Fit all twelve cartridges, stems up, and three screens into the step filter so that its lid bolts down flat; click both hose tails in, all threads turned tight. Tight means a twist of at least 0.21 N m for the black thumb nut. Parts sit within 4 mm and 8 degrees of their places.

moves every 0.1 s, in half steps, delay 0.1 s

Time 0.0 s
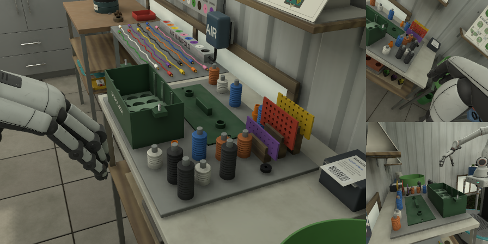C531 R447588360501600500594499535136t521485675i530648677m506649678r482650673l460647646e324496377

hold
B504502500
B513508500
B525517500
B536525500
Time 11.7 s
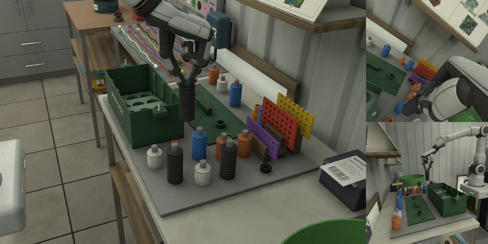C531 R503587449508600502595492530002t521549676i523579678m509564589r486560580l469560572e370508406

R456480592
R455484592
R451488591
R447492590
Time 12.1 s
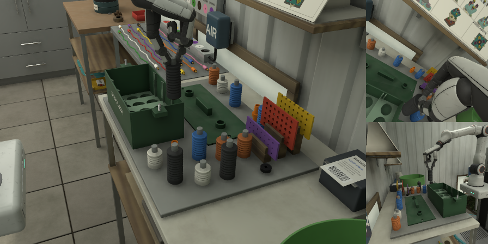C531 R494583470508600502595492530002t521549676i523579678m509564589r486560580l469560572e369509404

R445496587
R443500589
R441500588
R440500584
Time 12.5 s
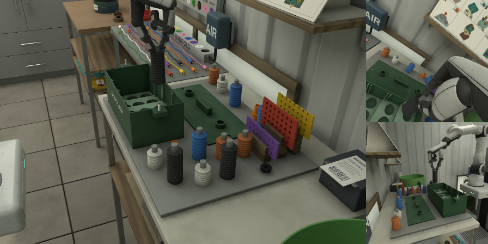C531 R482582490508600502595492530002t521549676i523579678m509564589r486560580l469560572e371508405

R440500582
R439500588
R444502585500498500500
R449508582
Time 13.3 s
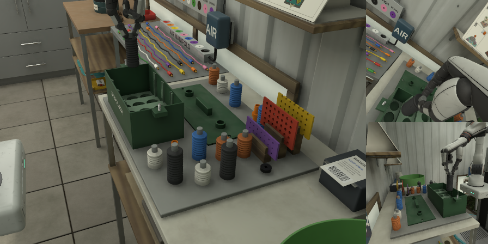C531 R460585526508600501595492530002t521549676i523579678m509564589r486560580l469560572e379509418

R498500501
hold
R500498498502500500500
R500500498
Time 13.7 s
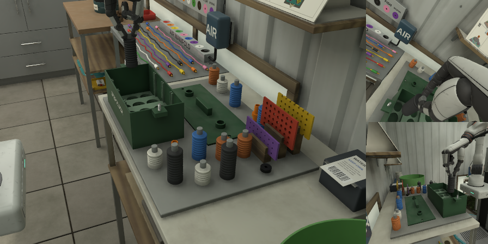C531 R459586528508600502595492530002t521549676i523579678m509564589r486560580l469560572e379509419

R497514497501500502500
R495534497503500505500
R497560497
R499580498501500502500
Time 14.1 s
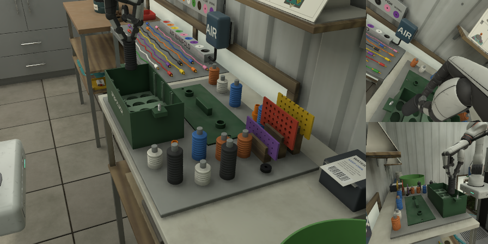C531 R458590528506600503595493530002t521549676i523579678m509564589r486560580l469560572e379509419

R499592498501500502500
R499588496
R499578496
R499560498
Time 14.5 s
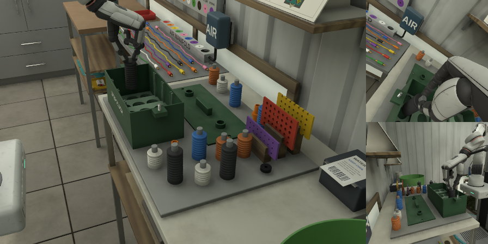C531 R458609528504600504595495530002t521549676i523579678m509564589r486560580l469560572e382510424

R499540498
R499526498
R499512498
hold
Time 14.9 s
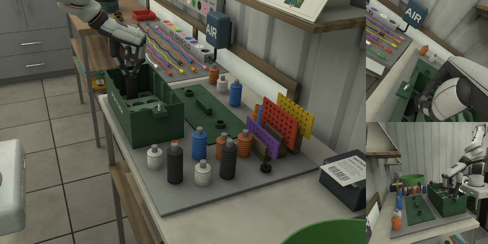C531 R458620528504600504595495530002t521549676i523579678m509564589r486560580l469560572e383511427

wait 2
R501502496t502506498i501494498
Rt501500500i500499500
Rt500499500i500501500
R499500498t500499500i500502500
R499496498t500499500i500502500
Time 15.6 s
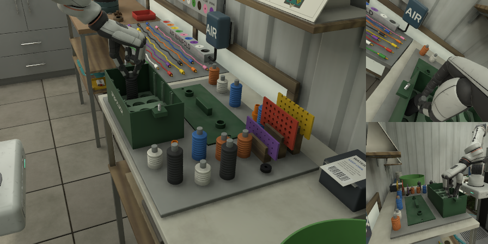C531 R458620528504600504595494530004t522547677i523580678m509564589r486560580l469560572e384511427

R499490498t500498500i500503500
R499474498t500492500i498511500m500497504r500500504l501497503
R500460494t500487500i498516500m500499505r500498505l501497505
R504458484500496500500t500490500m500498510r500496506l501497508
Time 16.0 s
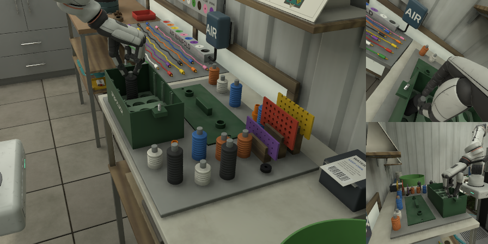C531 R458618528504600504595495530010t521543677i523585678m509564590r486560581l469559573e383511426

R512464470500492500500t500496500m500501507r500498507
R522472446500484500500m500500504r500499506l501499504
R529480423500478500500m499500503r500501505l500500503
R533486416500476500500m499500503r500500503
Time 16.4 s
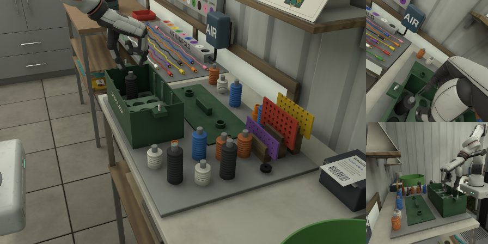C531 R460610522504600504593494536025t521534677i521598678m509563599r486557589l470555581e380509419

R530490419500476500500m500500503r500500503l500500502
R529494427500476500500m500500503l501500502
R525494434500478500500m500500503
R523494442498480500500m500500503
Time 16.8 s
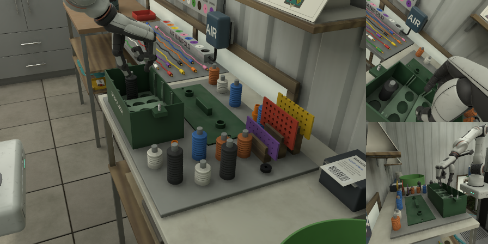C531 R467608504504600505585494553025t521534677i521598678m509562603r486557593l470555584e374508408

R519492447498482500500
R520494445500480502500
R520494445500480502500
R522496446500480500500
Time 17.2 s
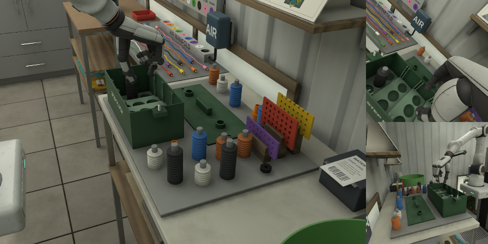C531 R471607492503600506576494565024t521534677i521598678m509562605r486557594l470555585e371508405

R521494448500480500500
R523494440500476500500
R527494433500474500500
R529494425500470500500
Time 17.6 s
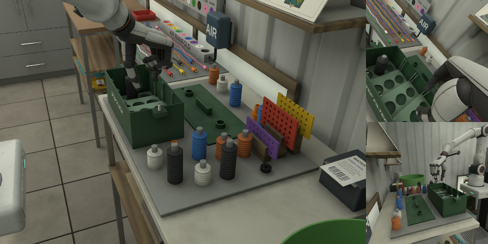C531 R476606481502600506565494576024t521534677i521598678m509562605r486557594l470555585e370508405

R534494414500466500500
R537496400498464500500
R539500394498464501500
R539504394498464501500
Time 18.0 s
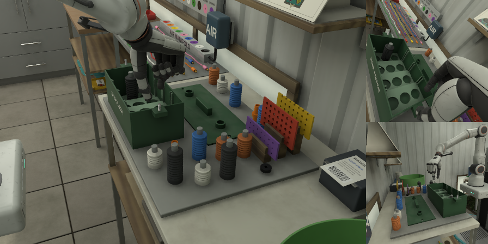C531 R483604462502600508544492589024t521534677i521598678m509562605r486557594l470555585e376508407

R539510392498466501500
R538518398497470503500
R534530405497476503500
R529538415497482503500
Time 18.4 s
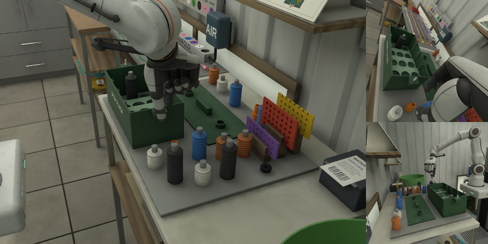C531 R492606440501600508521492597024t521534677i521598678m509562605r486557594l470555585e392510406

R521536439
R514530462
R505518481
hold
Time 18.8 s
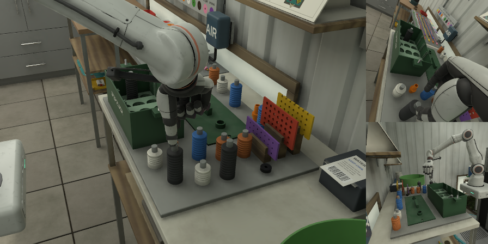C531 R497613426499600508513492599024t521534677i521598678m509562605r486557594l470555585e404514402

hold
hold
hold
hold
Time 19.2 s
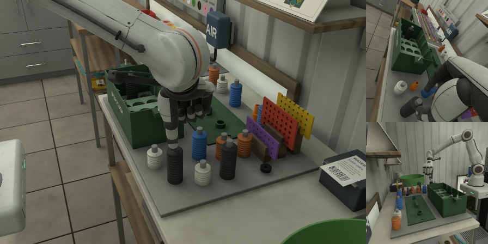C531 R497614425499600507513493599024t521534677i521598678m509562605r486557594l470555585e404514402

R496500499
hold
hold
hold
R500512502501498496500t500505500i500494500
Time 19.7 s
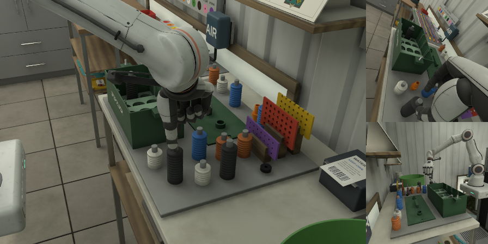C531 R497615425499600507513493599024t521534677i521598678m509562605r486557594l470555585e404514402

R499524504501498494500
R499528504t500505500i500493500
R498524501t500504500i500493500
R498514500t500504500i501493500
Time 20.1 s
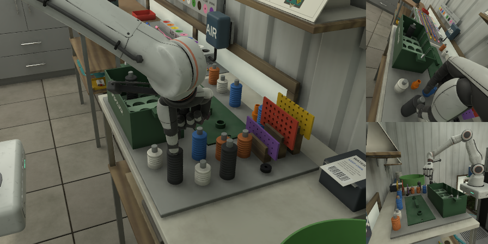C531 R497619425501600507512493599016t522540677i522592679m509562605r486557594l470555585e405514402

Rt500504500i501493500
Rt500504500i501493500
Rt499504500i500493500
Rt499504500i500493500
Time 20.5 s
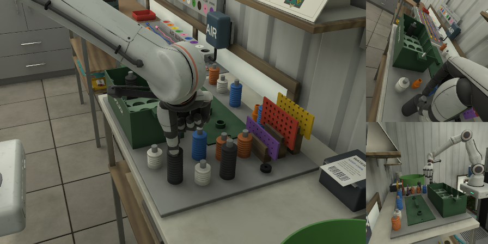C531 R497621425501600507512493599006t522545677i523583679m509562605r486557594l470555585e406515402

Rt500505500i501493500
Rt501503499i501495498
Rt501507498i501491496m500500497r500500497l500500498
Rt502512496i502488495m500499495r500500496l501500496
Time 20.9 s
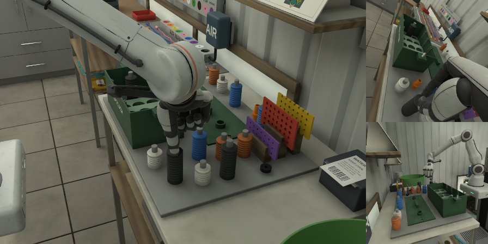C531 R497621425501600507512493599003t521546677i523578679m509562605r486557594l470555585e405515402

Rt501513496i502488495r500500496
Rt501514496i502487495m500500495r500500496l501501496
Rt502513497i502487496m500500495r499500496l501501496
R498496500r499500496
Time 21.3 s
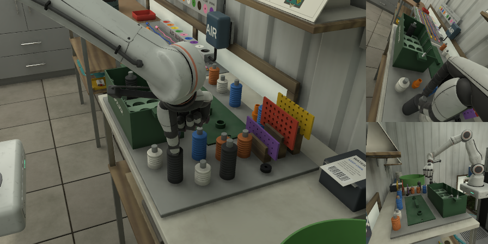C531 R497621425501600507512493599001t520547676i523578678m509561599r486557588l470556579e405515402

R498482500m500500496r500501496l500501497
R499464504m500500496r500501496l500501497
R501446519
R503434538m500501496r499501497l500501497
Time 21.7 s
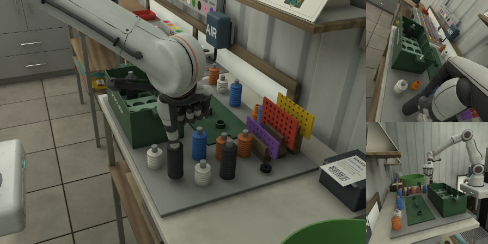C531 R497616426502600507512492599001t521547677i523578679m509562594r486558583l470557575e404514402

R504428559
R505428571
R505428580t503513496m500502498r500502498l500501499
R503430579
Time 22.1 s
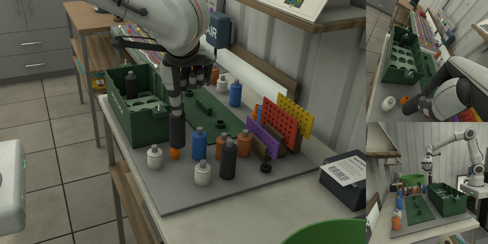C531 R498601440501600507512493599002t521547677i523578679m509563590r486558581l469558573e400512405

R498434582
R493440587r500502499
R484454589500500498500
R476462595
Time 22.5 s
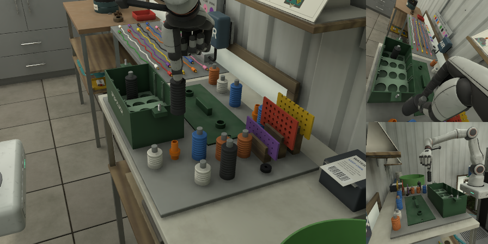C531 R498587458501600507512493599003t521547676i523578679m509565589r486561579l469559572e397512409

R466474597
R460486593
R456494594
R456498594
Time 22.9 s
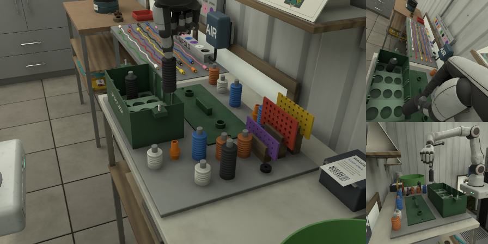C531 R491583480501600506512494599003t521547676i523578679m509565589r486561579l469559572e393511412

R456498594
R456500594
R455500592
R455502592
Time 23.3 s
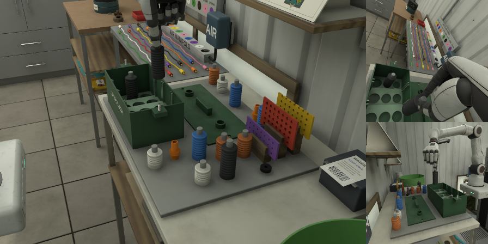C531 R482583501501600506512494599003t521547676i523578679m509565589r486561579l469559572e391511416

R456502594
R458502593
R462508585
R467512576
